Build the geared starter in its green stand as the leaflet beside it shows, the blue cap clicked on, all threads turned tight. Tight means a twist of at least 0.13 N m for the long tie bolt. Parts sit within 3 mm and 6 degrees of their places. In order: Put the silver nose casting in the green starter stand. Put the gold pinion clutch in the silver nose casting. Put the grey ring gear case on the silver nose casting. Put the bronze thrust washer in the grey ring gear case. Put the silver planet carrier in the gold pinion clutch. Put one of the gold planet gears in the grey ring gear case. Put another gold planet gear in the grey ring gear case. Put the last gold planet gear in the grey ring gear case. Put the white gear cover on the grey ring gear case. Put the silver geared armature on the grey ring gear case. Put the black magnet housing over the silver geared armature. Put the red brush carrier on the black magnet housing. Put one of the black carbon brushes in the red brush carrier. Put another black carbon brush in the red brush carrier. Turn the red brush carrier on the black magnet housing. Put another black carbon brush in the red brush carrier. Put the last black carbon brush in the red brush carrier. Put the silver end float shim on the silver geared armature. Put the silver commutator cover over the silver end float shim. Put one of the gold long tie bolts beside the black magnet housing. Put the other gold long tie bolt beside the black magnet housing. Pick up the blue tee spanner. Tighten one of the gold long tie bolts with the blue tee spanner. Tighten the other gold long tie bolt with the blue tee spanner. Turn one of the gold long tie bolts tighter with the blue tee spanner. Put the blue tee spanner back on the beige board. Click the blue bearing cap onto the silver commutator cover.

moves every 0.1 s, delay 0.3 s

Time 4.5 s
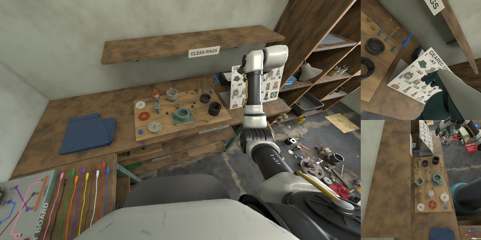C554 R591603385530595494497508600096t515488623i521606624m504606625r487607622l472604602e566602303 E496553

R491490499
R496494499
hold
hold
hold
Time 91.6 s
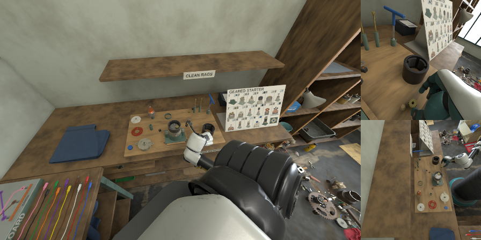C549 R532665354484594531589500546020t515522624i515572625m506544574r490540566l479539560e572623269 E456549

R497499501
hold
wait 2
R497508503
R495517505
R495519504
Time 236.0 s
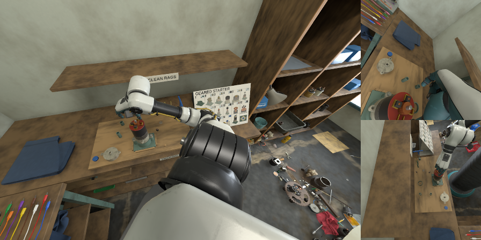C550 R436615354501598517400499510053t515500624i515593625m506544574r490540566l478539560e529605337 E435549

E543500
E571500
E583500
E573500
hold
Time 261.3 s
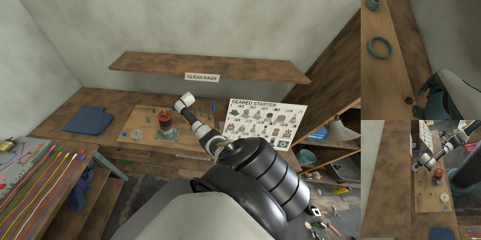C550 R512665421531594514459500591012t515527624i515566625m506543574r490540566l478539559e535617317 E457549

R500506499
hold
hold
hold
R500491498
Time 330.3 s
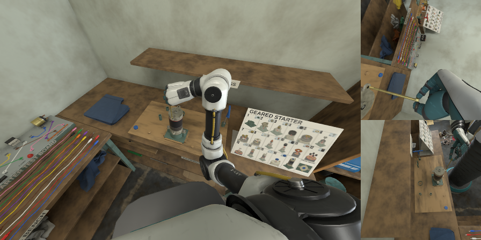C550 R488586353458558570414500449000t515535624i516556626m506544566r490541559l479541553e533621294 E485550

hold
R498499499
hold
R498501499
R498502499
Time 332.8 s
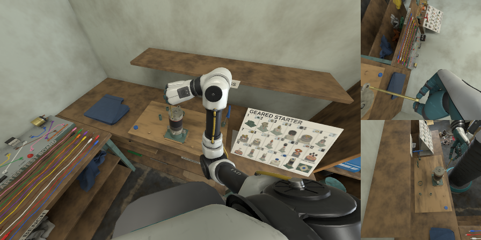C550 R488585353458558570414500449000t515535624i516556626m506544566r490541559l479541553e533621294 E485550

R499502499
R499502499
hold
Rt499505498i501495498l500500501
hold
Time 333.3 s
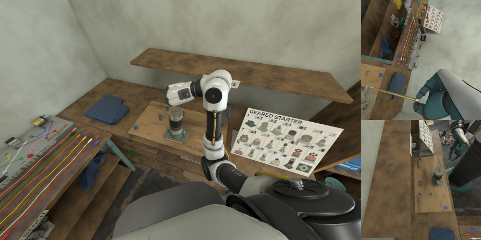C550 R489587353459558570414500449000t515535624i516556626m506544566r490541559l479541553e534622293 E485550

hold
hold
R499506499
R500513499500500501500
R502520499501500502500
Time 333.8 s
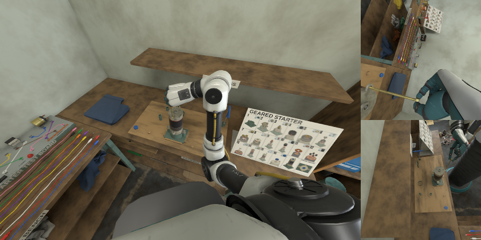C550 R489587353459558570414500449000t515535624i516556625m506544566r490542559l478541554e535622293 E485550

R503523499501500503500
R503526499501500503500
R502527499500500503500
R500528499
R499529499500500501500
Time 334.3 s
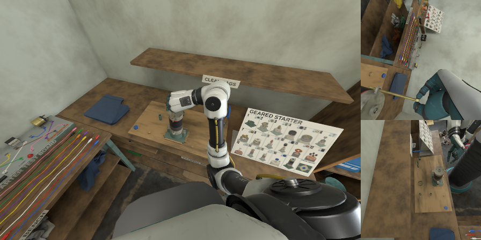C550 R490596354457557570414498449000t515535624i516556625m506544566r490542559l478541554e540626287 E485550

R498529500
R498527500
R498522500t501505499
R499517499i501494498
R499508499t501502500r500500499l500500499
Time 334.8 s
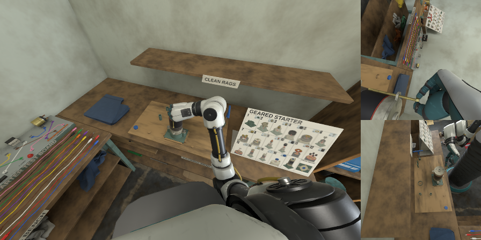C550 R490612354455555570414495449000t514536624i516555625m506544566r490542559l478541554e546631274 E485550

Rt500500501i500500501m500500508r500499507l501498506
Rt500501501
Rt500502501i500499501
Rt500504500
R499499500t500491500i498511500
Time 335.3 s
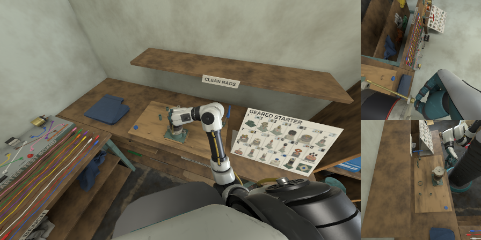C550 R490617354455555570414495449000t515538624i517552625m507543571r490540563l479539557e546632271 E485550

R498499501500501499500i498513500
R498499502500503499500i499510500
R498498502499503499500
R499498502499503499500
R499498502499503499500
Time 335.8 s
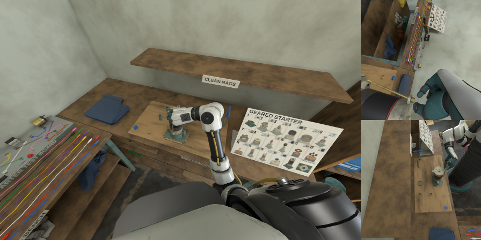C550 R490617354456556571414496450006t515532624i515562626m507544574r490541566l479539560e545632271 E485550

R499500501
R498502500500501500500
R499503500
R499504500
R499503499
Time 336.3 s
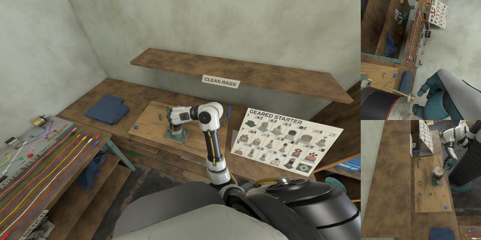C550 R490617355460557572411496454009t515530624i515563626m507544574r490541566l479539560e541632271 E485550

R499502499
hold
hold
hold
R499500499501500498500
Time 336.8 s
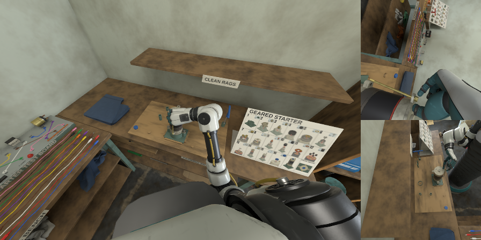C550 R490619356460557572411496454009t515530624i515563626m507544574r490541566l479539560e541633270 E485550

R498500498502500497500
R498500498
hold
R499499500500500499500
hold
hold
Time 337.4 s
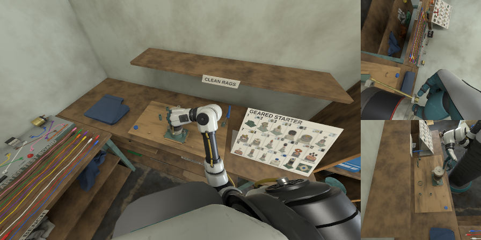C550 R490620355462557573411499454009t515530624i515563626m507544574r490541566l479539560e539633269 E485550

R499499499
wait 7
Rt500505500i500494500
hold
Rt501505500i501493499
Rt500505500i501493499
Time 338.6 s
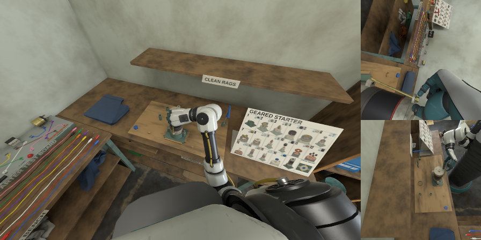C550 R490620355462557573411500454009t515530624i515563626m507544574r490541566l479539560e538633269 E485550

Ri500498500
Rt501503499i501496499l500501499
Rt501506498i501492497m500500497r500500497l500500498
Rt501504498i501493497l500500497
Rt501506498i501493498m500500497r500500497l501500497
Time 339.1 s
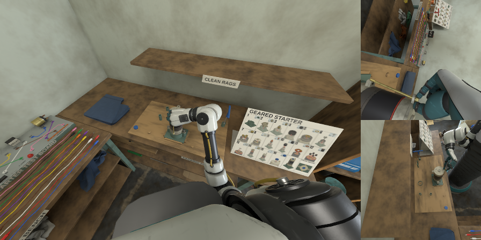C550 R490620355462557573411500454001t515535625i516558626m507544574r490541566l479539560e538633269 E485550

R499498500t501507498m500500497r500500497
R499497500m500500497r500500497l500501498
R499495500
R499494500m500500498r500501498l500501499
R499494500
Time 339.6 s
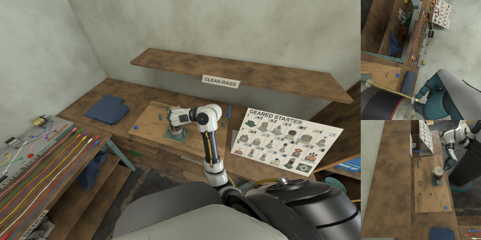C550 R490620355462557573411500454000t515535624i516556626m507544571r490540562l479539556e538633269 E485550

R499495500
R499496500
hold
hold
hold
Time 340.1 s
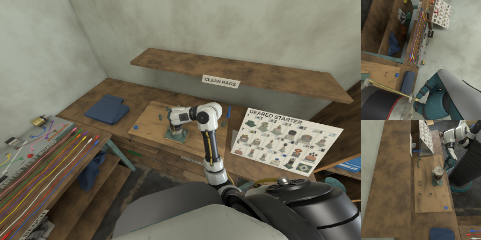C550 R490618356462557573411500454000t515536624i516557626m507544568r490541560l479540555e538632270 E485550

R499498499501500501500
R499498498503500501500
R499499498504501502500
R499499498504501502500
R499499498504500503500
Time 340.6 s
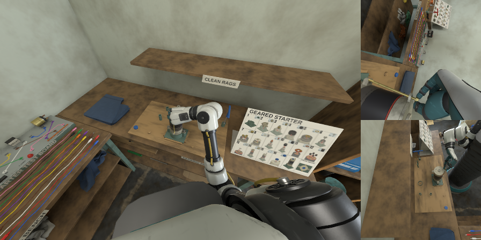C550 R490617356461556573411499454000t515536624i516557626m507544568r490541560l479540555e538632270 E485550

R499499498505500502500
R500499498505500502500
R499499498504500502500
hold
hold
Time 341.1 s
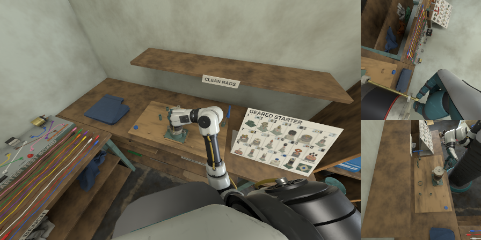C550 R490617355460548578411499455000t515536624i516556626m507544568r490541560l479540555e540634265 E485550

hold
hold
hold
hold
R498500500
hold
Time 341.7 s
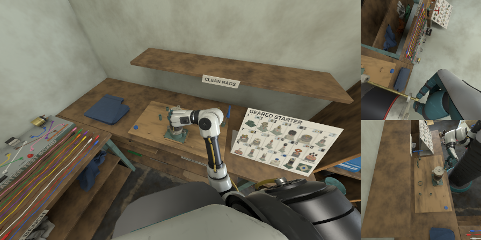C550 R490617355459546579411499454000t515536624i516556626m507544568r490541560l479540555e541634265 E485550

hold
R499498499
hold
hold
R500499500499500501500
R500499500498500502500
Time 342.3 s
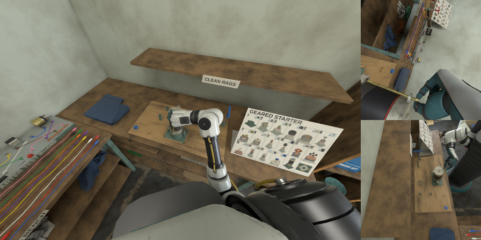C550 R490617355459546579411499454000t515536624i516556626m507544568r490541560l479540555e541634264 E485550

R500499500498500503500
hold
hold
hold
hold
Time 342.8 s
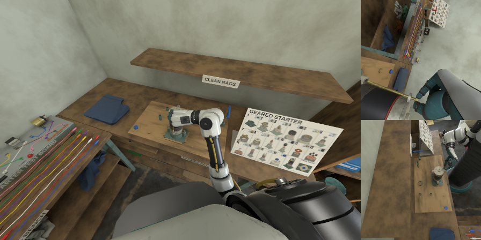C550 R490617355458547578411496454000t515536624i516556626m507544568r490541560l479540555e544634265 E485550

R499499500499500499500
R499499500498500499500
R499499500498500499500
hold
hold
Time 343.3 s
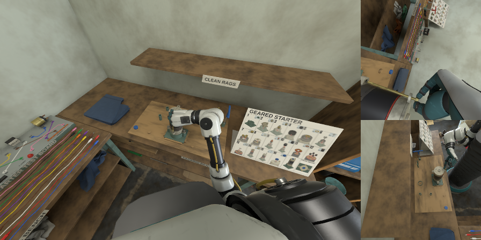C550 R490617355458548577411495454000t515536624i516556626m507544568r490541560l479540555e544634266 E485550

hold
R499499499
R499500498
R499501498
R499501499
R499501500
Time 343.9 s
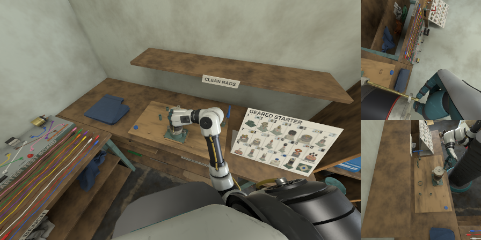C550 R490618355458549576411495454000t515536624i516556626m507544568r490541560l479540555e544634266 E485550

hold
R499500499
hold
hold
hold
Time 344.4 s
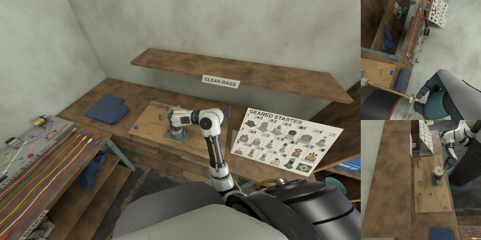C550 R490619355458549576411495454000t515536624i516556626m507544568r490541560l479540555e544634265 E485550

R498499499
R498499499501500499500
R497499498
R497499498501500499500
R498499498
R498499498502500499500
Ri501491497m500500499l500500499
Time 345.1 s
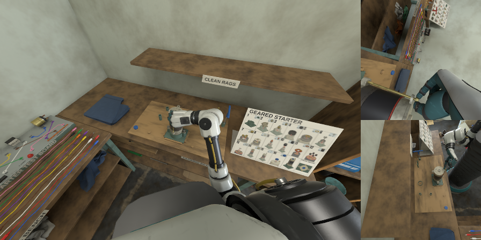C550 R490619355459549577411496454000t515536624i516556626m507544568r490541560l479540555e542634264 E485550

Rt501505499i501493498
R499499499t501506499
hold
hold
Rt501503499i501496499
Rt500500499i500499500
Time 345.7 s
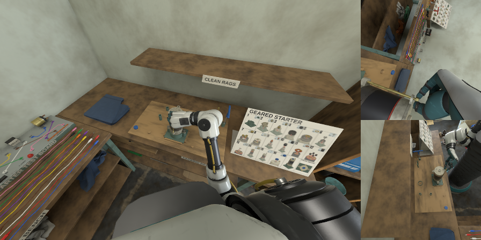C550 R489619354459548578411498454000t515535625i516556626m507544567r490541560l478540554e541634263 E485550

Rt500498500i500502500
Rt500496500i499504500
Rt500495500i499506499m500500502r500500502l500500501
Rt500497500m500499503l500499503
Rt501500500i500502500m500499505l500499504
Rt500501500r500500502l501499504
R499493500t500501500l501500502
R499482500m499500502r500500502l500500502
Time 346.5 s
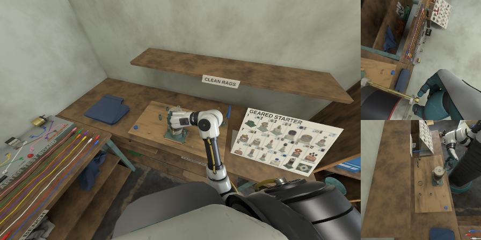C550 R489619354459548578411498454008t515530624i515563625m507544569r490541561l478540556e541634263 E485550

R499478499r500500502l500500501
R499486499
Rm500501501r500499502
hold
hold
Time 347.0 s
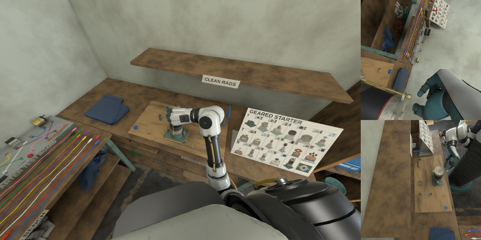C550 R490613354459548578411498454006t515531625i516563626m506543573r490541564l478539559e540634266 E485550

R516503508499507500500t500496500i499504500
R534507517498515500500
R546509523498519499500
R545509523499519499500
R544509522499519499500
R542509521499519500500
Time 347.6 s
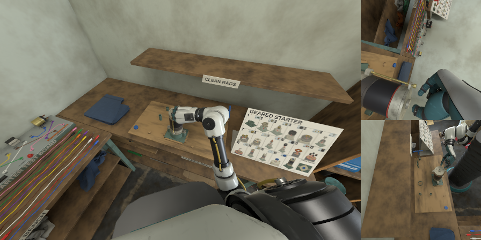C550 R499615359469549581406497466012t515528625i515565626m506544574r490540566l479539559e548633266 E485550

R539508522499519500500
R537509521498519499500
R535509521498520499500
R533509520499520499500
R531509520499519500500
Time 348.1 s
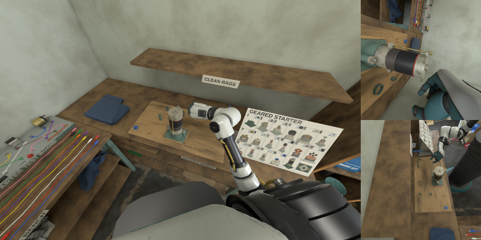C550 R521620370497552585400497498013t515527625i515566626m506544574r490540566l479539559e567630265 E485550

R529509520498519500500
R528509520498520500500
R527509519499520500500
R526509519499519500500
R524509519498519500500
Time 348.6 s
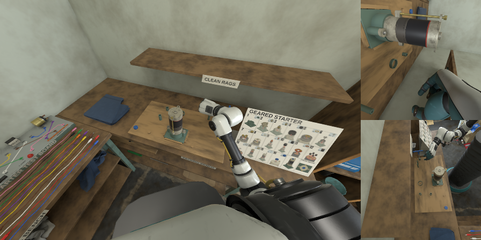C550 R539625381524555580405498531013t515527625i515566626m506544574r490540566l479539559e569629266 E485550

R523509519498519500500
R523509519498520500500
R522509518498519500500
R520508517498518500500
R513505511499512500500
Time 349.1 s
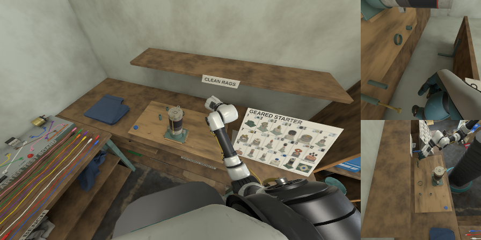C550 R555631391551558564422499563013t515527625i515566626m506544574r490540566l479539559e561629274 E485550

hold
hold
hold
hold
hold
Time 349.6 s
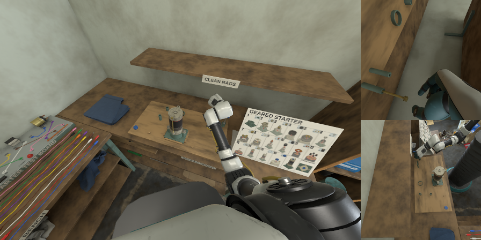C550 R561634395561559553434500575013t515527625i515566626m506544574r490540566l479539559e557628278 E485550

R499498499
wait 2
R503507500
R506515501
R506519501500499499500
R502514500
R499507499
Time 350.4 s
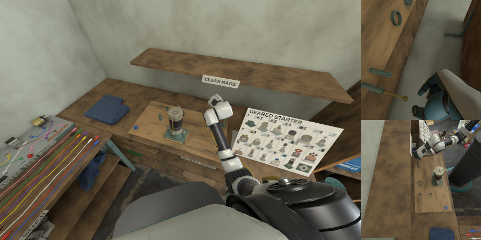C550 R561635396560559554434500575013t515527625i515566626m506544574r490540566l479539559e557628278 E485550

R498502499
hold
hold
hold
Rt500507500i501493500
